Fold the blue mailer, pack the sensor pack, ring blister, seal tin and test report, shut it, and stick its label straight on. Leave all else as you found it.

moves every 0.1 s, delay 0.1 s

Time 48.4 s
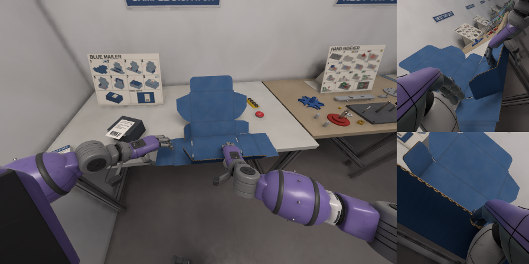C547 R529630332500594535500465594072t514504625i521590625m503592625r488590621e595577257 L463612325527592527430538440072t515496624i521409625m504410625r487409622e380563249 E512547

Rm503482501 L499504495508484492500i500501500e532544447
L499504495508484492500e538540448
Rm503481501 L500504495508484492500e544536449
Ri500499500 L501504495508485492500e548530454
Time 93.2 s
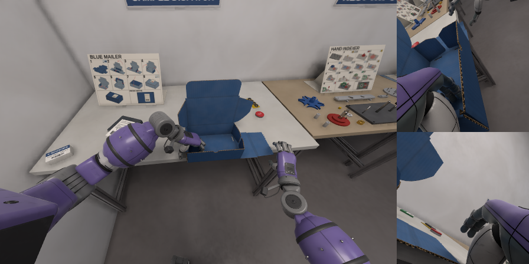C547 R583625335516558580517418555070t515504624i521589625m504589626r488590622e587596212 L492625335492600498407492465080t515501624i521406625m504405625r487405622e416585283 E512547

R498503524501500500500 Lm499493502
R498498520
R498491512500500500500
R499484505 Lm499493502
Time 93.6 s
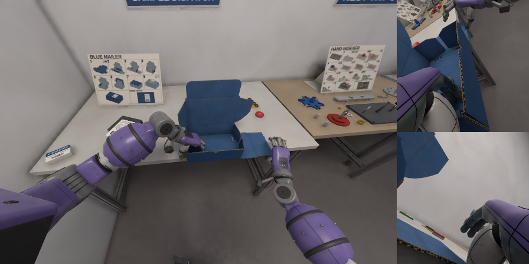C547 R582626343516556581517417554070t515504624i521589625m504589626r488590622e583599220 L492625334492600498407492465080t515501624i521406625m504405625r487405622e416585283 E512547

R498479502
R497477502500499500500
R495477502500498501500t500501501 Lm499494502
R494477502501498501500
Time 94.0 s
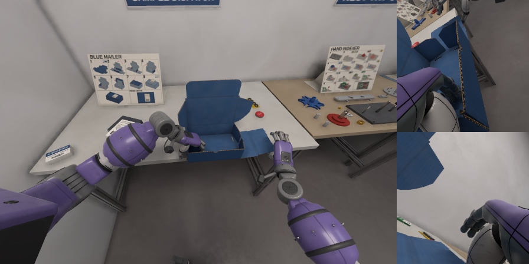C547 R581617344515556582516417554071t515503624i521589625m504589626r488590622e583599219 L492625335492600498407492465080t515501624i521406625m504405625r487405622e416585283 E512547

R492477502501498502500
R492480503500498502500
R495489503500498501500t501503501
Rt501504500
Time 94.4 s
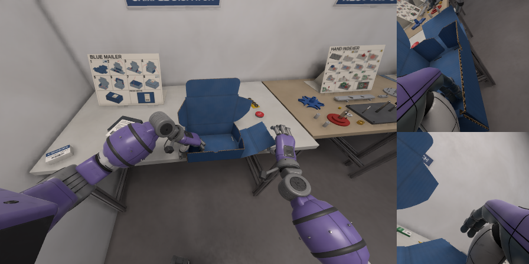C547 R578608344511556582517417554072t514502624i521589625m504589626r488590622e586597219 L492625335492600498407492465080t515501624i521406625m504405625r487405622e416585283 E512547

Rt502505500
hold
R497497503498500500500t502504500 Lm499495503
R490489505494500500500
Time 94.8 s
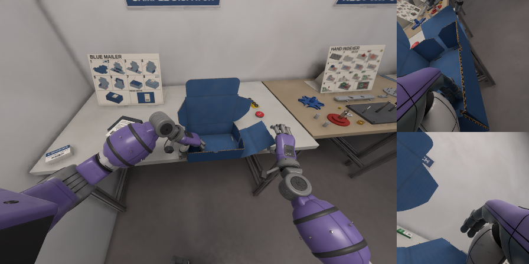C547 R578608344511555582516417554070t515504624i521589625m504589626r488590622e586597219 L492625335492600498407492465080t515501624i521406625m504405625r487405622e416585283 E512547

R482483507490500500500
R478482508488499500500
R475483507488498499500
R474485507489496498500
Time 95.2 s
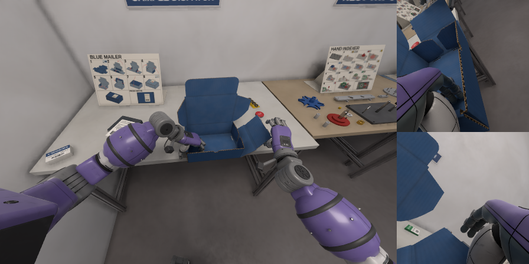C547 R571601346510566575516425564069t514505624i521589625m504589626r488590622e593592225 L492625335492600498407492465080t515501624i521406625m503405625r487405622e416585283 E512547

R473488507491493498500t501502501i500496500m500496500r500496500 Lm500495502
R472491506492490498500t501501501i500490500m500490500r500490500 Lm501495502
R471495503493488499500t501500500i500488500m500488500r500488500
R472499499494487500500t501501500i500497500m500496500r500494500
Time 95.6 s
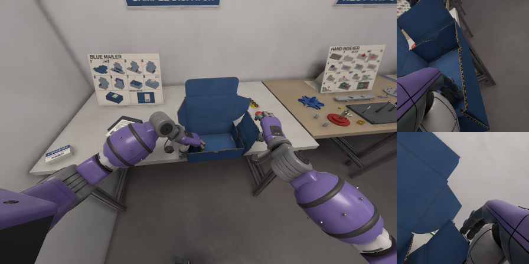C547 R559596347505574567505433574062t514505625i521582626m504582626r488583622e597586234 L492625335492600498407492465080t515501624i521406625m504405625r487405622e416585283 E512547

R473502498493486500500t501516499i500495499m500498499r500497500e511484512 Lm500496503
R474502500492484499500t502532495i499487498m500494498r500497500e513480516
R477502503491484499500t504544488i499477495m500488497r500496500e513477520
R478503504490484499500t504535488i500477495m500485497
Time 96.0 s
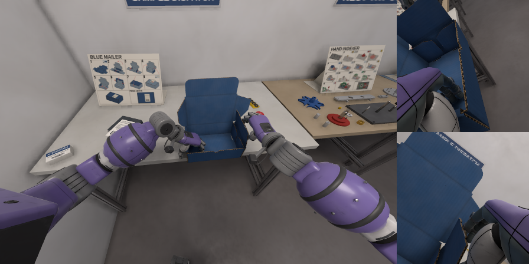C547 R547597346493581559489441580029t515528622i520571624m504575624r488577622e601580240 L492625335492600498407492465080t515501624i521406625m504405625r487405622e416585283 E512547

R478503506489483498500t499483504i501509502m500502501
R478507506488483497500i501519504
R477511507487484496500 Lm501496502
R476517506486486495500t500486503i500505501
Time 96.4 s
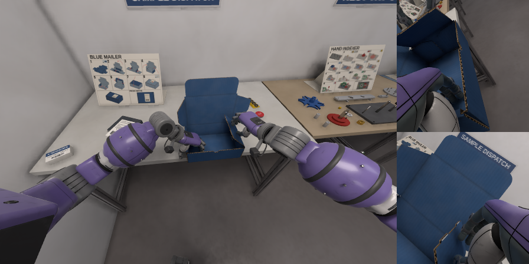C547 R538599347484589543468454583031t514528623i521574625m504573625r488575622e605570250 L492625335492600498407492465080t515501624i521406625m504405625r487405622e416585283 E512547

R478521506487487494500t502489502i500499500 Lm501496503
R482524505488489494500t503492501
R486526504490492493500i500498500 Lm501497503
R491527501492493491500t503496500i500499500
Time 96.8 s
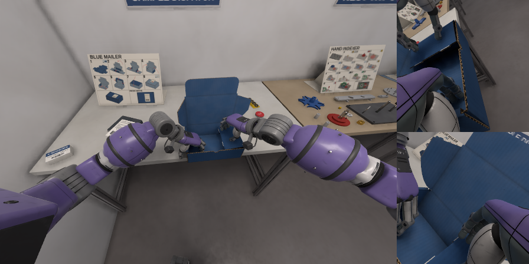C547 R530607349486596524450473582043t514517625i521575626m504574625r488575622e601563262 L492625335492600498407492465080t515501624i521406625m504405625r487405622e416585283 E512547

R496526499496494489500t502492500i500504500m500505501r500505500 L495515497496502505500
R500522499499495487500t501490500i500507500m500507501r500507500 L491514498496504504500
R502520499500496486500t500490500 L486511499497508503500
R502516500501497487500 L481508501497512501500m500500503
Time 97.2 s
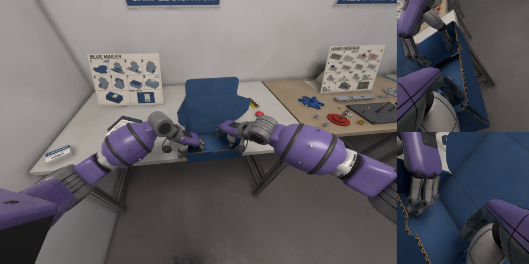C547 R529617348501598518440486579053t517512625i521580626m504580626r488580622e596563268 L490625335493600499405493468082t515501624i521406625m505401625r487405622e415585283 E512547

R503515500501497487500 L478505503498513499500
R503515500502498488500t498496500 L478501503499512498500m499510502
R505513500502499489500t498498500 L481498502500510498500m499513501
R507510499501500492500 L486497502499507498500m499511499
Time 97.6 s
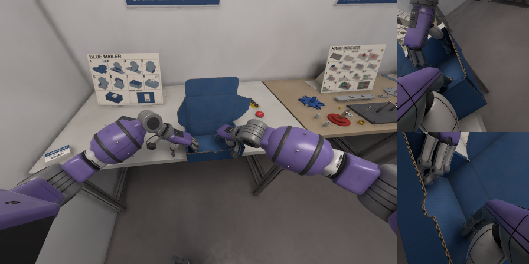C547 R531623347519596520436496577059t517507625i521581626m504581626r488582622e593564270 L483625336498600500401498485082t515501624i521406625m504402628r487405622e410582281 E512547

R509506500501500495500t497501500e501497501 L491498501499504499500m500503498
R512505501t496500499 L494500500m500499498
R515505502t494498499 L494501500500501500500
R517504502t492495500 L495501500
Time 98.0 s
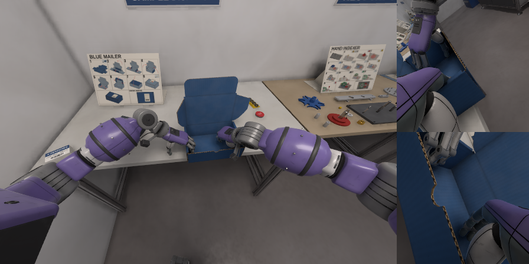C547 R534624347524595521436499577051t521515624i521581626m504581626r488582622e593564271 L480624336499600500400499491081t515501624i521403625m504407626r487405622e408580282 E512547

R518504502500500499500t490492500 L494501500i501504501
R520505502t486488501 L493501500i501505502
R519505502t483484501 Li501507502
R517506502t481479501
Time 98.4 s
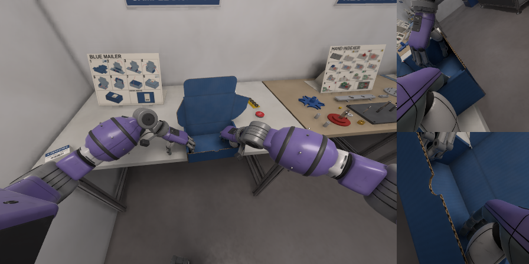C547 R537624347524595521436499577041t526525623i521581626m504581626r488582622e595563269 L480624336498600500400498491083t515501624i521400624m504406625r487405622e408580282 E512547

Rt479476500 Li500510502
Rt477476499 Li499510502
Rt479479497 L494502499i499510502
Rt479480496
